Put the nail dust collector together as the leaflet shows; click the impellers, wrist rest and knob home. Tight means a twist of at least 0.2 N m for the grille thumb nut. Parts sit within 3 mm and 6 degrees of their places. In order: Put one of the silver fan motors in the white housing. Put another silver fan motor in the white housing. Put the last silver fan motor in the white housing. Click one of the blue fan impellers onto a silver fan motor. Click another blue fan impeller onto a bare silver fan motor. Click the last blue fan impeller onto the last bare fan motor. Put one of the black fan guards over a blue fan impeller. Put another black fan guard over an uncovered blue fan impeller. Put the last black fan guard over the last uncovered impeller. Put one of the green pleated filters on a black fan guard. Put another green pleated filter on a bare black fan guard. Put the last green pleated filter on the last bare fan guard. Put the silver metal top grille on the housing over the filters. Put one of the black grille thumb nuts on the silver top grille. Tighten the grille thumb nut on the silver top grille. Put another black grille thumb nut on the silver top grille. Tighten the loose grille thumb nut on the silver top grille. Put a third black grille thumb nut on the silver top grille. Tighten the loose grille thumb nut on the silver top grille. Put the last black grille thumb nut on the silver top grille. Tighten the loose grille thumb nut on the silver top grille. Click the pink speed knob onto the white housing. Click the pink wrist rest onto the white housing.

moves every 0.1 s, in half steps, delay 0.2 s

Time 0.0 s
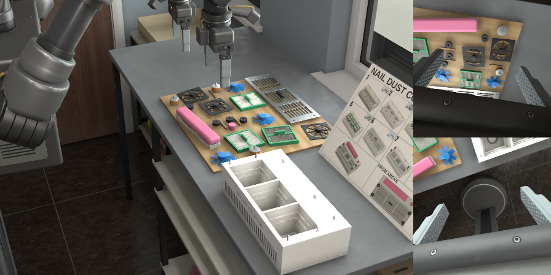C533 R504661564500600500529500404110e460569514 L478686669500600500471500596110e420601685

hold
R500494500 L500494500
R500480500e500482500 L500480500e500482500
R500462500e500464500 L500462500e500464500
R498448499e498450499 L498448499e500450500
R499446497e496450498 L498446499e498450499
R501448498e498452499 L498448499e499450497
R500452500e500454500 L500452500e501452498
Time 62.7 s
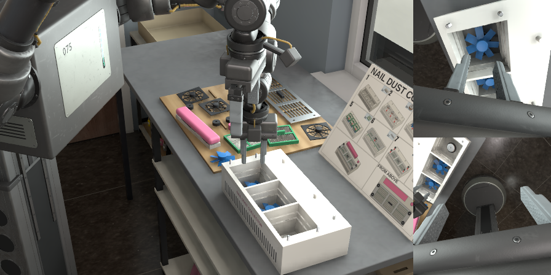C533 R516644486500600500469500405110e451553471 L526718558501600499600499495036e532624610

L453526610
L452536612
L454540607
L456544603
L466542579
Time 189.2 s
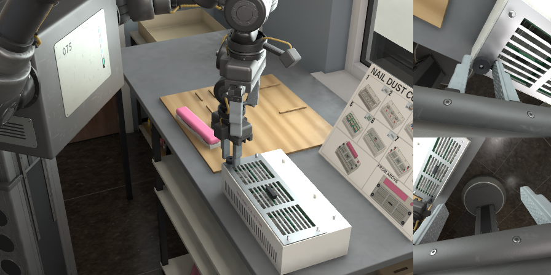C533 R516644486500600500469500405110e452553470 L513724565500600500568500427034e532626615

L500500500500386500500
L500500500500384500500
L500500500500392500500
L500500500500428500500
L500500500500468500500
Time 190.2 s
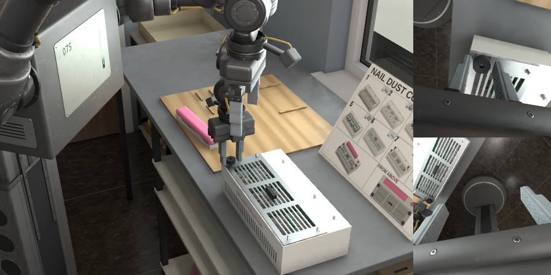C533 R516644486500600500469500405110e452553470 L513724565500600500593500537034e532629616

L500500500500512500500e501490498
L500500500500548500500
L498500499500586500500
L502500501500612500500
L502500501500620500500e500494496
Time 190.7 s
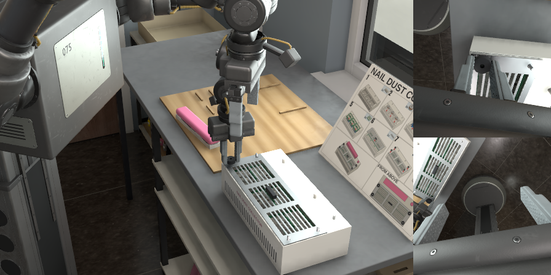C533 R516644486500600500469500405110e452553470 L513724565500600500598500517024e532627616

L502500501500624500500
L502500501500624500500
L502500501500624500500e499490491
L502500501501622498500
L502500501501624498500
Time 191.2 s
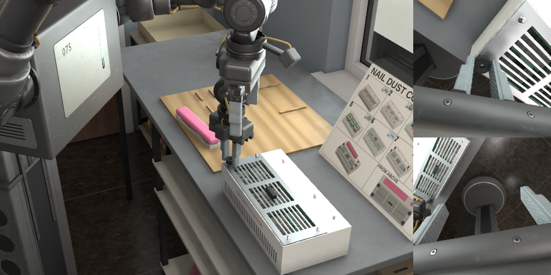C533 R516644486500600500469500405110e451553470 L513724565499600500567500426024e532627615

L502500501498624499500
L502500501500624500500e500492496
L503500499500624500500
L503500499500624500500e500486494
L503500499500624500500
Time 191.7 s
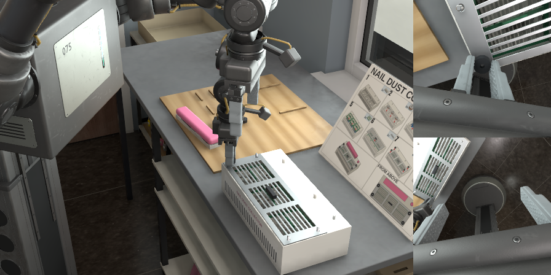C533 R516644486500600500469500405110e452553470 L513724565500600500470500404024e532625614

L503500499498624499500
L503500499498624499500
L503500499500622500500e500490496
L503500499500624500500
L501500498500622500500
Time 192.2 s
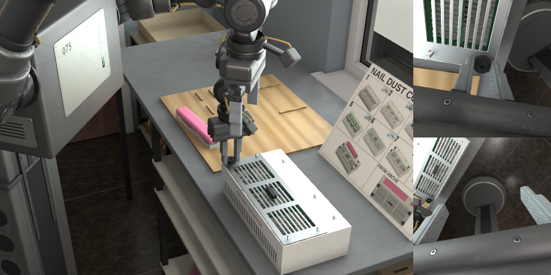C533 R516644486500600500469500405110e452553470 L513724566500600500403500477024e532623614

L501500498500616500500e501492498
L501500498500576500500
L501500498500536500500
hold
hold
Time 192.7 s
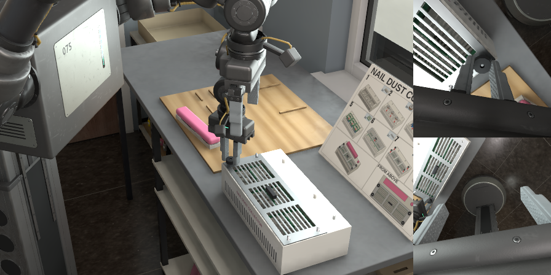C533 R516644486500600500469500405110e452553470 L513725566500600500418500557024e532621612

L501500498500522500500
L501500498500540500500
L501500498500536500500
hold
hold
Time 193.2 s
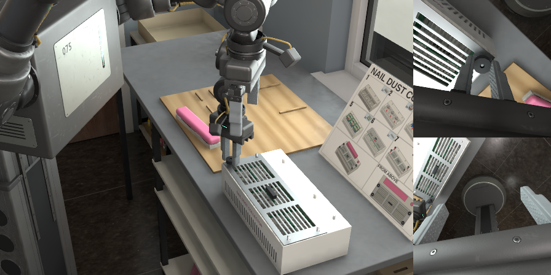C533 R516644486500600500469500405110e452553470 L513725565500600500429500570024e532621612

hold
L501500498500502500512
hold
hold
hold
hold
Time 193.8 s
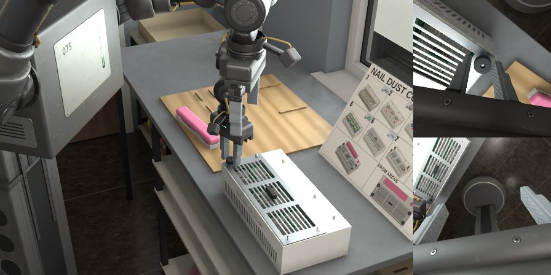C533 R516644486500600500469500405110e452553470 L513725565500600500431500573036e532621612

hold
L500484506500498500500
L505468515500492500500e495468522
L514466536500482500500e492466546
L520480558500472500500e488480566
L524494574500464500500
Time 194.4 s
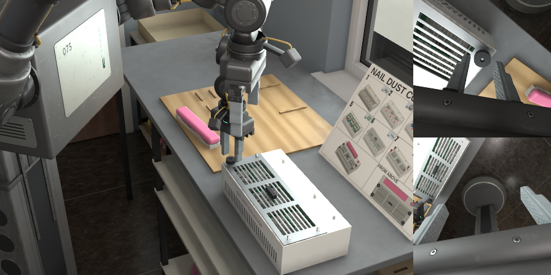C533 R517644486500600500469500405110e452553470 L514721567500600500429500571036e532618614

L524502583500458500500e480514602
L525506586500456500500e474530606
L524510585500458500500e469530602
L521514582500460500500e467518586
L517516585500458500500
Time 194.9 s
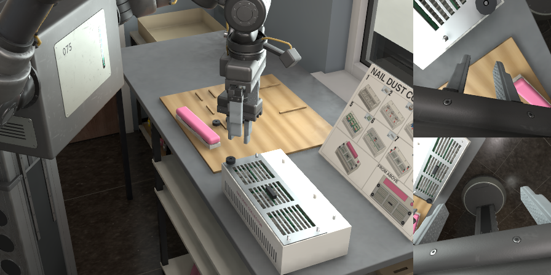C533 R517644486500600500469500405110e452553470 L520720585500600500410500545036e527619635

L517516585500458500500
L517516587500458500500e452528586
L513516585502458501500e451532577
Re500496506 L510516586502458501500e449524572
L509516584500460500500
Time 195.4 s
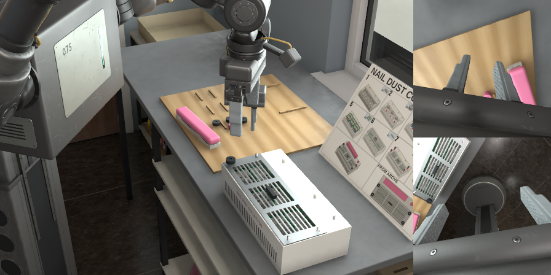C533 R516644486500600500469500405110e451553470 L524723604500600499401500515036e518623656

L508516585501458498500
L506520587501458498500
L506518587501458498500
L504518586500458500500
L500518584500458500500
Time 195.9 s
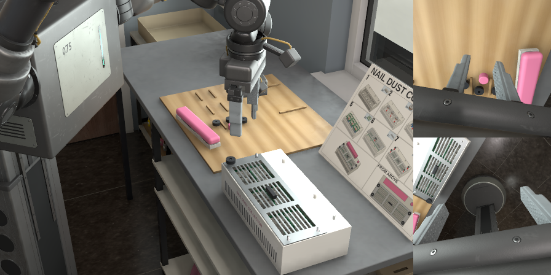C533 R516644486500600500469500405110e451552471 L526728625500600500402500479036e505628673

L498516585500458500500
L497516583500460500500
L496516568502468501500
L497516549502478501500
L498510525501488498500
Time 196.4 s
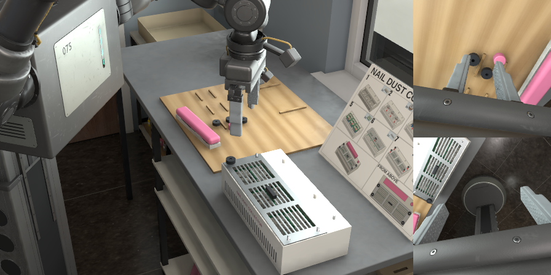C533 R516644486500600500469500405110e451552471 L527732645500600499415500447036e491631684

hold
hold
L500500500
hold
L500510500
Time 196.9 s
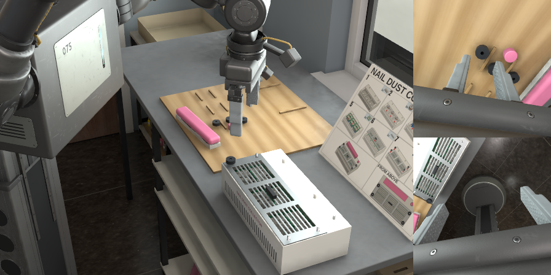C533 R516644486500600500469500405110e451552471 L526734652501600500422500438036e487632687

L499524497
L498538499501500503500
L501550498
L501548498
L500534500
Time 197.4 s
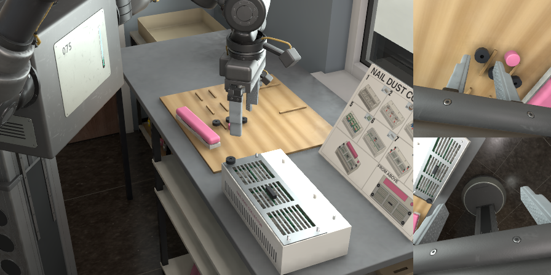C533 R516644486500600500469500405110e451552471 L526739652499600500422500438036e489633686

L500516500
hold
hold
hold
hold
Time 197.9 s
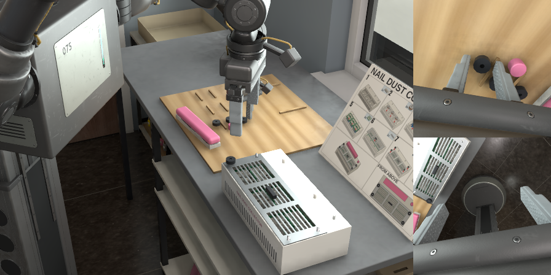C533 R516644486500600500469500405110e451552471 L526745652499600500422500438036e493636683

L500500500500500500464
hold
hold
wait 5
L498478499
L499454497
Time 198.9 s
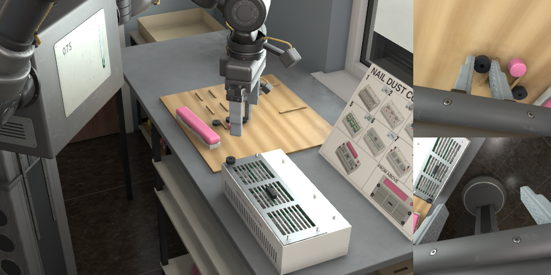C533 R516644486500600500469500405110e451552471 L526746652499600500422500438023e492636683

L500432489500494500500
L502426479500486500500
L501438466502474501500
L504456454502466501500
L505472446500460500500
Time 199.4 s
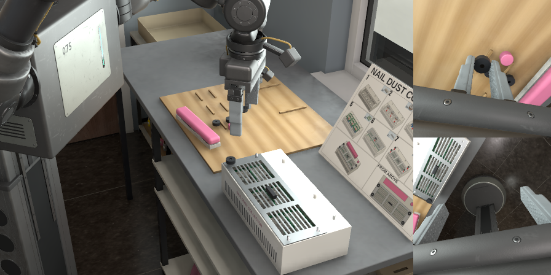C533 R516644486500600500469500405110e451552471 L526733649500600500425500433023e489633686

L506480444500458500500
L504484443500458500500
L501486444499460502500
L501486444499460502500
L504486443500458500500e539490468
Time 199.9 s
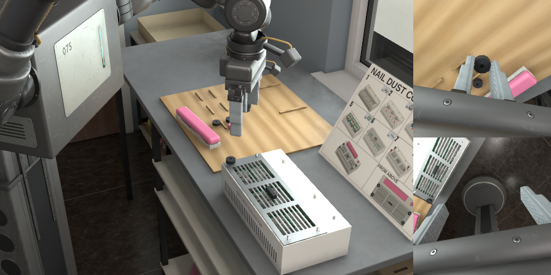C533 R516644486500600500469500405110e451552471 L527727638500600500449500414023e495631681

L504488443500458500500e540490466
L503490445500458500500e536490465
L502490447500460500500
L503490445500460500500
L504490443500460500500
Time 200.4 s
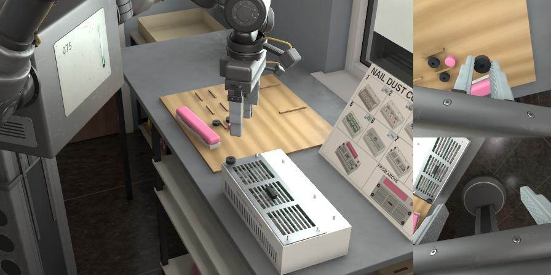C533 R516644486500600500469500405110e452552471 L528724623499600500484500401023e504629674

L503492445500460500500
L503490445500458500500
L503490445500458500500
L503490445500458500500
L503492445500458500500
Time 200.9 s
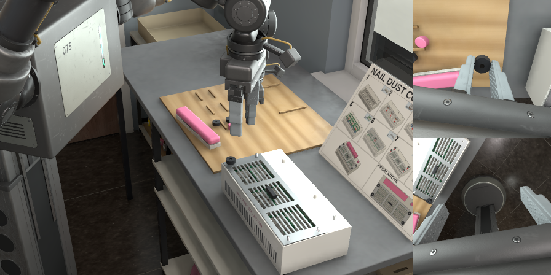C533 R516644486500600500469500405110e451552471 L528721610500600500519500402023e513628664

L503492445500458500500e530492452
L503492445500460500500e529490449
L504492443498460499500e527482449
L503494445498460499500e526478448
L503492445500460500500
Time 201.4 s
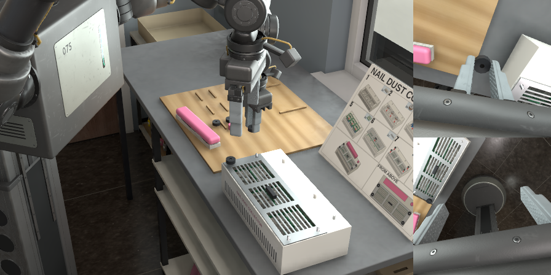C533 R516644486500600500469500405110e451552471 L529720598500600500548500413023e520627652

L502494447500458500500
L503494445500458500500
L503496445500458500500
L503498445500460500500
L504500448500462500500
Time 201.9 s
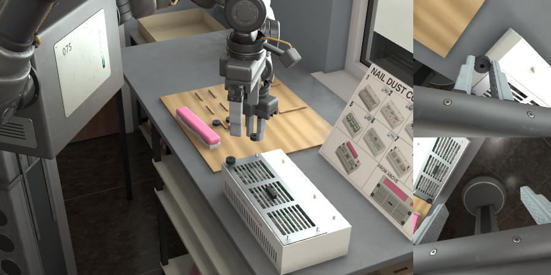C533 R516644486500600500469500405110e451553471 L530718583500600500578500437023e526624640

L502502458500470500500
L501502470500478500500
L500500485498488499500
hold
hold
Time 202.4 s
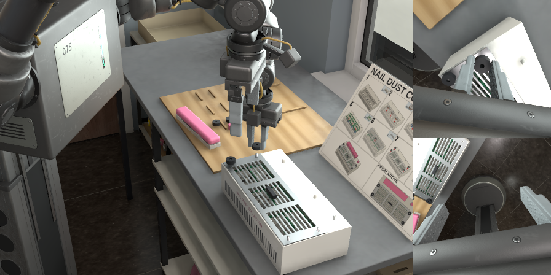C533 R516644486500600500469500405110e451552471 L531718573500600500591500460023e530626629

L500500500
hold
hold
L499510497
L498518499
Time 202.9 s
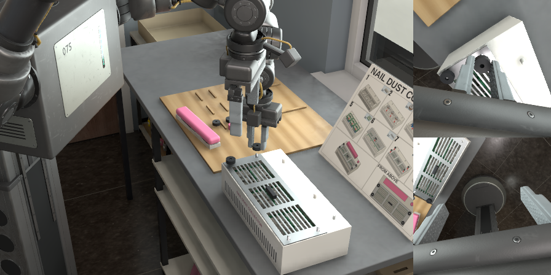C533 R516644486500600500469500405110e451553471 L531718573500600499592500460023e530626629

L500520500
L500514500
L500508500
hold
hold
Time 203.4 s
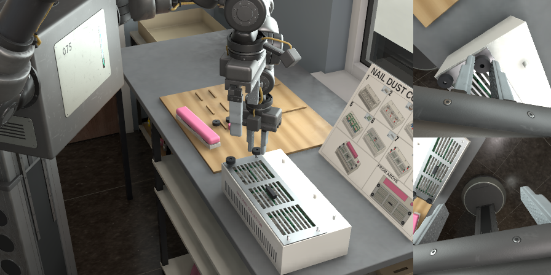C533 R516644486500600500469500405110e451552471 L531722572500600499592500460023e530628628

hold
L500504500
L500508500
L500508500
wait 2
L501502498502540501500e503492493
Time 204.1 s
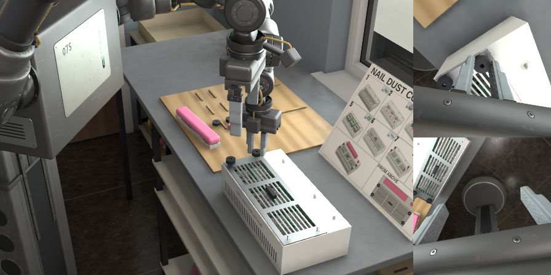C533 R516644486500600500469500405110e451553471 L530723572500600499592500460023e530629628

L501502498502584501500
L500502500500610500500
L500502500500614500500e502484496
L502502501500614500500
L502502501500614500500
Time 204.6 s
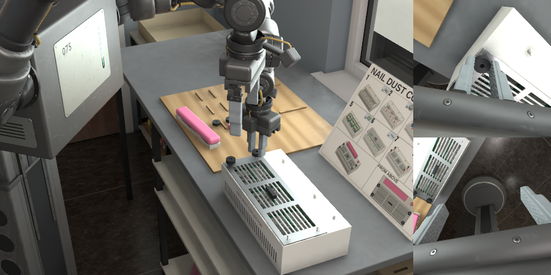C533 R516644486500600500469500405110e451553471 L530723572500600500566500425023e530628627

L502502501500612500500
L502502501500612500500e501484492
L502502501500612500500
L502502501500612500500
L502502501500614500500
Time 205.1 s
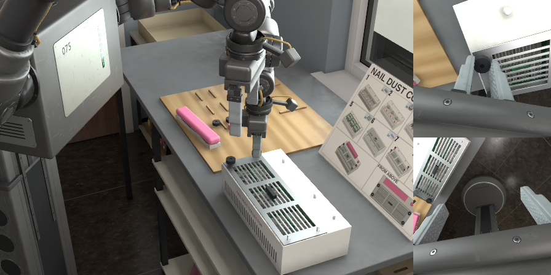C533 R516644486500600500469500405110e451552471 L530723572500600500487500401023e530624625

L502502501500614500500
L502502501500612500500
L503502499500612500500e501484487
L503502499500614500500
L503502499500614500500
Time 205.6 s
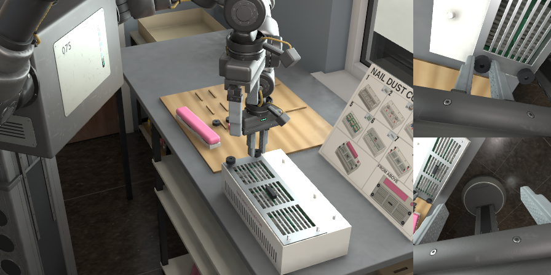C533 R516644486500600500469500405110e452552471 L530723572499600500408500461023e531622624

L503502499498614499500e499500502
L503502499498614499500e499508508
L503502499498610499500
L503502499500612500500
L503502499500614500500
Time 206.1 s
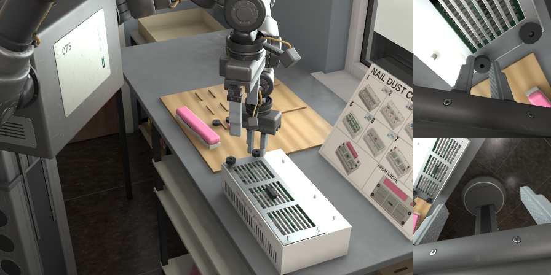C533 R516644486500600500469500405110e451553471 L530723572500600500415500553023e531620623

L503502499500606500500
L503502499500570500500
L503502499500532500500
hold
hold
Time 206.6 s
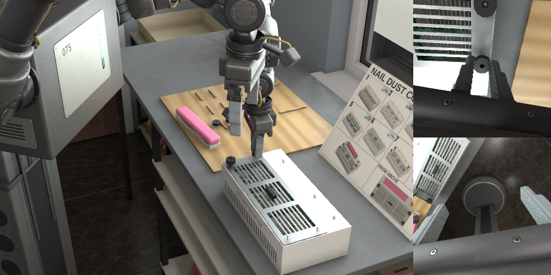C533 R516644486500600500469500405110e451553471 L530723572500600500484500599023e531619622

L500500500500500500500
hold
hold
hold
hold
hold
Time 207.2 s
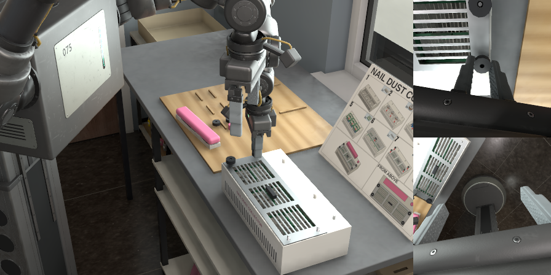C533 R516644486500600500469500405110e451553471 L530723572500600500488500599023e530619622

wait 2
L500500500500500500511
L500500500500498500500
L503502499501488498500
L503502499501452498500
L501502498500416500500
L500500500500390500500
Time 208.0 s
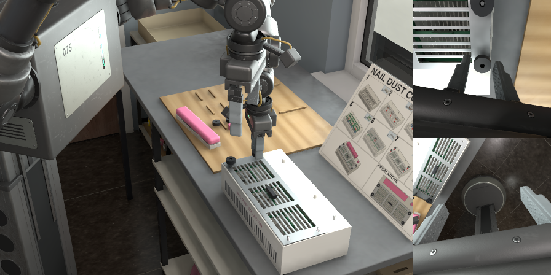C533 R516644486500600500469500405110e451553471 L531723572501600500482500598034e530619623

L499500502500382500500
L500500500500382500500e500510504
L500500500500382500500
L500500500500382500500
L499500502500382500500
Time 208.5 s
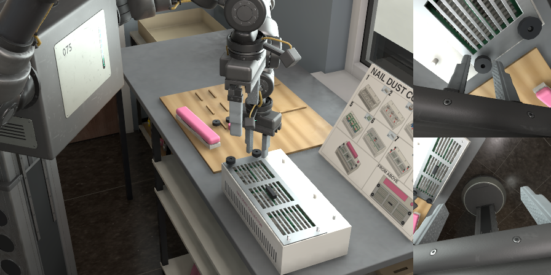C533 R516644486500600500469500405110e451553471 L531724572500600500416500554034e531622624

L500500500500382500500e500512506
L500500500500382500500
L498500499500380500500
L498500499500380500500e500510506
L500500500500380500500
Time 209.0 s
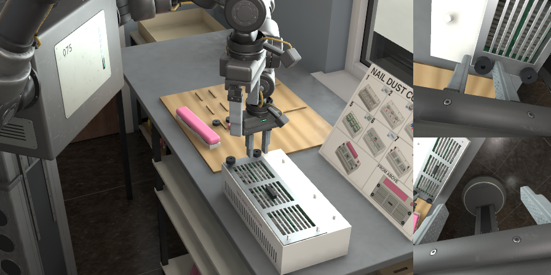C533 R516644486500600500469500405110e451553471 L531724572500600500414500450034e531625625

L500500500500382500500
L500500500500384500500
Re500498500 L498500499500382500500e499510502
L500500500500380500500
L500500500500382500500
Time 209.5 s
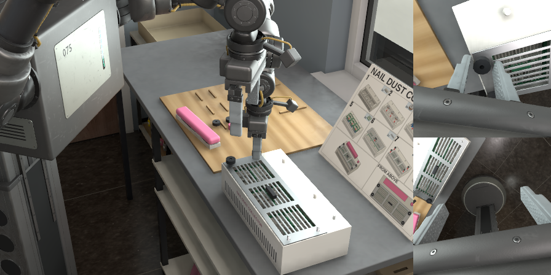C533 R516644486500600500469500405110e451553471 L531724572499600500486500401034e530629627

L500502500500382500500e501506503
Re500500500 L498500499500382500500e500490494
L498500499500380500500
Re499500502 L500500500500380500500e501500498
L500500500500382500500
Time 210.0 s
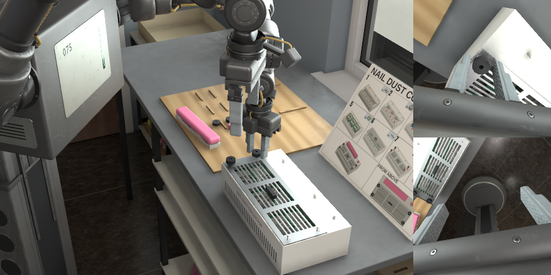C533 R516644486500600500469500405110e451553471 L531724572500600499582500443034e530630628

Re501500503 L500500500500382500500e500502500
Re500500500 L499500502499380502500e502492496
L500500500500380500500
L500498500500382500500
L498500499500390500500e501510503
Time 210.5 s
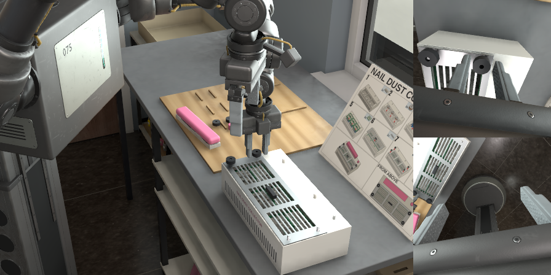C533 R517644486500600500469500405110e451553471 L531724573500600500592500538034e530630628

L500500500500426500500
L500500500500466500500
hold
hold
hold
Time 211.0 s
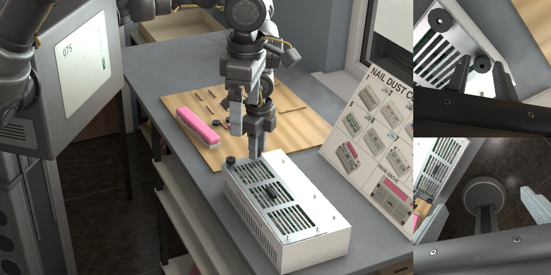C533 R516644486500600500469500405110e451553471 L531724572501600500552500585034e530631627

L500500500500502500479
L500500500500512500500
L500500500500546500500
L500500500500584500500
L500500500500610500500e502484496
L500500500500616500500
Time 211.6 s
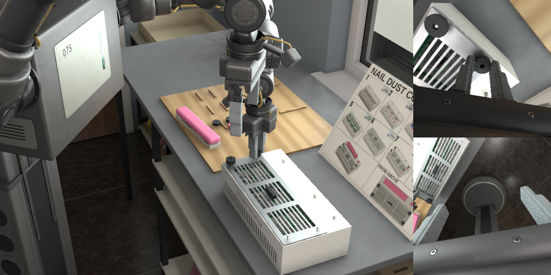C533 R516644486500600500469500405110e451553471 L531724572500600500567500574024e530630628

L500500500500618500500
L502500501500618500500
L502500501500618500500e500486494
L502500501500618500500
L502500501500618500500
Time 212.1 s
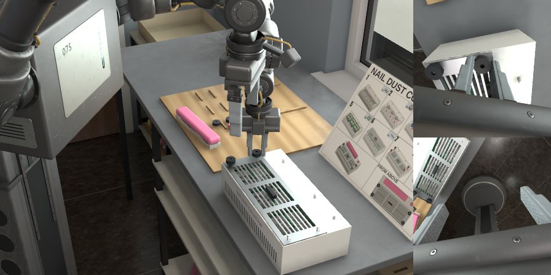C533 R516644486500600500469500405110e451553471 L530724572500600499599500486024e530628627

L502500501500618500500e500488494
L502500501500618500500
L502500501501618498500e501484492
L504500502501618498500
L504500502501618498500
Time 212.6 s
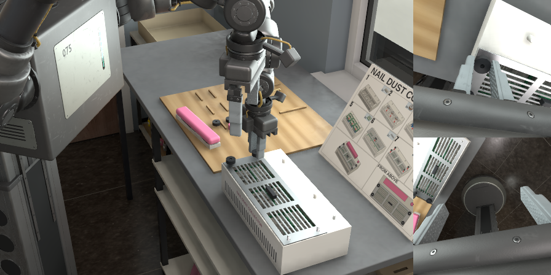C533 R516644486500600500469500405110e451553471 L530724572499600500542500409024e530625625

L504500500500618500500e501482487
L503500499500618500500
L503500499500616500500
L503500499499618497500
L503500499501620498500e500504504
